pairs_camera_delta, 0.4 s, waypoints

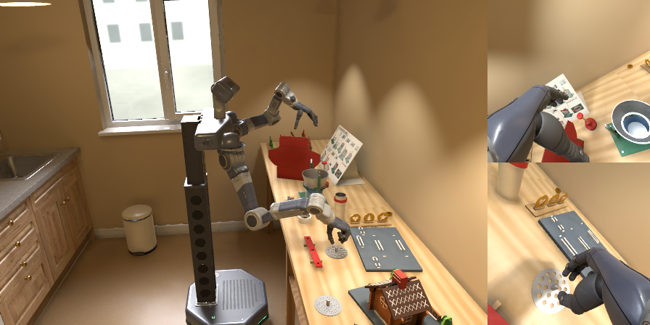R 400 335 1503, 5 93 37, 96 -15 25, 26, tips 15 26 124, 23 67 125, 6 68 125, -10 40 66, -21 39 59. L 342 -203 1929, 11 94 31, -98 15 -10, 96, tips 15 12 123, 21 -106 124, 4 -106 125, -13 -107 122, -28 -104 102. Base. Camera 942, -4 -93 -37

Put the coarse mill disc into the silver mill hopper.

R: position x=+2 y=+37 z=+17 rotation rx=-0.1 ry=-0.1 rz=+0.4 grip=-1 thumb thumb_x=+0 thumb_y=+0 thumb_z=+0 index index_x=+0 index_y=+0 index_z=+0 middle middle_x=+0 middle_y=+0 middle_z=+0 ring ring_x=+0 ring_y=+0 ring_z=+0 little little_x=+0 little_y=+0 little_z=+0 | L: position x=+0 y=+0 z=+0 rotation rx=-0.1 ry=+0.0 rz=+0.0 | base forward=+0 left=+0 turn_left=+0.0
